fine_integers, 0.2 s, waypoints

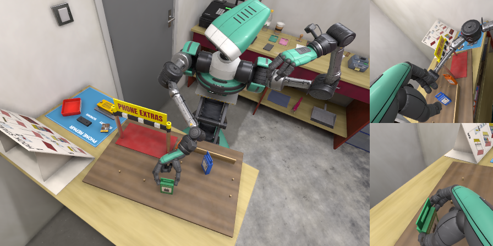R 771 -79 100, 67 19 -72, 22 -97 -6, 51, tips 15 13 125, 24 79 126, 6 78 126, -10 40 66, -22 39 59. L 385 198 422, 13 -23 -96, -47 84 -26, 24, tips 15 -27 125, 24 -66 126, 6 -66 125, -10 -40 66, -21 -39 60. Base. Camera 1059 23 808, -64 -14 -75, -30 95 8
77112,-7933,9985,-27765,-2811,-11172,5089,1504,1287,12459,2350,7913,12554,621,7838,12560,-991,4046,6583,-2156,3930,5919,38542,19832,42156,-7726,29493,-3936,2405,1524,-2733,12477,2414,-6644,12572,626,-6632,12534,-976,-4039,6575,-2107,-3910,5984,0,0,0

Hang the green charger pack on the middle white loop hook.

77086,-7963,10030,-27678,-2901,-11083,3448,1501,2127,12370,2363,7464,12467,623,7387,12465,-991,4046,6383,-2056,3930,5819,38548,19872,42156,-7725,29493,-3936,2426,1546,-2655,12480,2416,-6708,12574,624,-6637,12531,-985,-4031,6527,-2146,-3972,5914,-15,5,0
